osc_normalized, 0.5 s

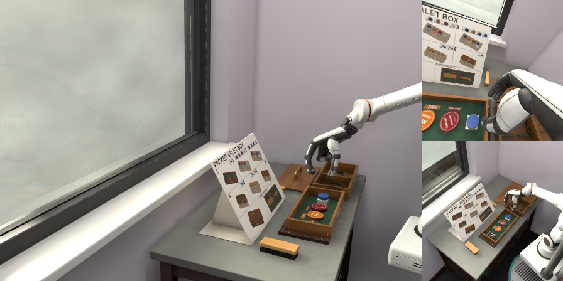R 510 4 129, -3 27 -96, 99 -13 -7, 59, tips 21 25 177, 34 104 178, 9 105 178, -14 57 93, -30 56 84. Base. Camera -90 1534 703, 58 -77 -27, -80 -60 1

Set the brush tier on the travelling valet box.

[0.052, -0.258, 0.012, 0.033, 0.023, -0.537, 0.53, 0.007, 0.087, -0.012, -0.006, -0.075, -0.012, 0.000, -0.071, -0.012, 0.002, -0.001, -0.007, 0.004, 0.000, -0.007, 0.000, 0.000, 0.000]
